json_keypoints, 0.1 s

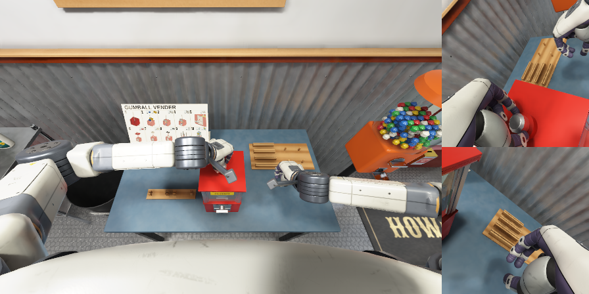R 399 -231 222, 0 1 -100, 100 0 0, 15, tips 15 32 124, 23 62 126, 6 62 126, -10 40 66, -21 39 60. L 410 -9 325, 0 -1 -100, -80 60 0, 15, tips 15 -26 124, 15 -67 126, 6 -44 74, -10 -40 66, -21 -39 59. Base. Head 0 56. Camera 121 -2 864, 56 0 -83, 0 -100 0
{"right": {"points": [399.6, -231.9, 341.8, 381.5, -231.1, 221.9, 416.8, -231.2, 221.7], "thumb": [14.8, 31.9, 124.4], "index": [23.5, 62.2, 125.6], "middle": [5.9, 62.2, 125.7], "ring": [-9.8, 40.4, 66.2], "little": [-20.9, 39.1, 59.8]}, "left": {"points": [410.1, -8.4, 445.5, 396.0, 1.4, 325.5, 423.6, -19.6, 325.5], "thumb": [14.6, -25.5, 124.1], "index": [15.5, -66.8, 125.6], "middle": [6.4, -43.7, 73.7], "ring": [-9.7, -40.2, 65.7], "little": [-21.3, -39.0, 59.5]}, "base": [0.0, 0.0, 0.000], "head": [-0.002, 0.977]}

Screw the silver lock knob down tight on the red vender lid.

{"right": {"points": [399.7, -230.7, 342.0, 381.8, -230.0, 222.1, 416.7, -230.1, 222.0], "thumb": [14.8, 31.8, 124.4], "middle": [6.3, 61.7, 125.2], "ring": [-9.8, 40.4, 65.9], "little": [-20.6, 39.1, 60.0]}, "left": {"points": [410.2, -7.4, 444.5, 404.5, 1.6, 324.5, 415.1, -15.4, 324.4], "thumb": [15.6, -34.5, 122.1], "index": [16.5, -57.8, 122.6], "middle": [6.4, -43.7, 71.7], "ring": [-9.7, -40.2, 63.7], "little": [-21.3, -39.0, 57.5]}, "base": [0.0, -0.2, 0.000], "head": [-0.003, 0.977]}
